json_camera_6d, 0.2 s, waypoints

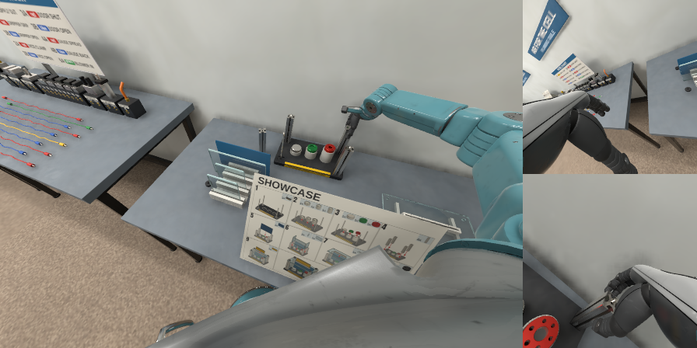R 369 -181 734, -3 61 79, 34 -74 58, 49, tips 15 15 124, 24 79 126, 6 79 126. L -479 -2 226, 0 62 79, 34 74 -58, 96, tips 15 12 123, 21 -106 124, 4 -106 125. Base. Head -20 52. Camera 1389, 0 -62 -79
{"right": {"position": [0.369, -0.181, 0.734], "rotation": [-0.939, -0.289, 0.188, 0.343, -0.737, 0.582], "gripper": 0.049, "thumb": [0.015, 0.015, 0.124], "index": [0.024, 0.079, 0.126], "middle": [0.006, 0.079, 0.126]}, "left": {"position": [-0.479, -0.002, 0.226], "rotation": [0.941, -0.269, 0.208, 0.339, 0.740, -0.581], "gripper": 0.096, "thumb": [0.015, 0.012, 0.123], "index": [0.021, -0.106, 0.124], "middle": [0.004, -0.106, 0.125]}, "base": [0.000, 0.000, 0.000], "head": [-0.347, 0.906]}

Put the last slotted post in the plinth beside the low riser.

{"right": {"position": [0.369, -0.185, 0.729], "rotation": [-0.939, -0.289, 0.188, 0.343, -0.737, 0.582], "gripper": 0.049, "thumb": [0.015, 0.014, 0.124], "index": [0.023, 0.079, 0.125], "middle": [0.006, 0.080, 0.126]}, "left": {"position": [-0.479, -0.002, 0.226], "rotation": [0.941, -0.269, 0.208, 0.339, 0.739, -0.581], "gripper": 0.096, "thumb": [0.015, 0.012, 0.123], "index": [0.021, -0.106, 0.124], "middle": [0.004, -0.106, 0.125]}, "base": [0.000, 0.000, 0.000], "head": [-0.346, 0.906]}
